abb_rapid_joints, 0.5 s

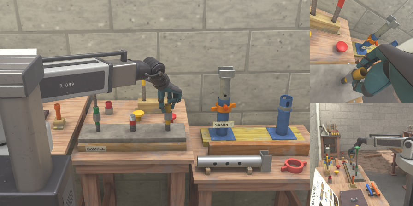R joints 51 82 81 10 -48 -17, 494 -483 918, -2 2 -100, 79 -62 -3, 30, tips 15 25 122, 24 70 123, 6 70 123, -8 31 77, -18 32 68. Torso joints 695. Base. Camera -829 -454 1566, 90 1 -43, 1 -100 -2
MoveAbsJ [50.6,82.4,80.7,9.6,-48.1,-16.7], vmax, fine, tool0;
g_MoveTo 30.0;
Set_thumb [15.0,24.9,122.2];
Set_index [23.6,69.8,123.2];
Set_middle [6.4,70.2,122.7];
Set_ring [-8.5,31.0,77.0];
Set_little [-17.7,32.0,68.1];
Set_torso [694.8];
Set_base [0.0,0.0,0.0];

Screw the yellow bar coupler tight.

MoveAbsJ [57.1,83.3,158.0,36.5,-75.3,-80.6], vmax, fine, tool0;
g_MoveTo 5.9;
Set_thumb [15.2,34.5,120.8];
Set_index [23.1,61.6,122.7];
Set_middle [6.3,63.5,122.2];
Set_ring [-8.5,31.1,77.1];
Set_little [-17.7,32.4,70.3];
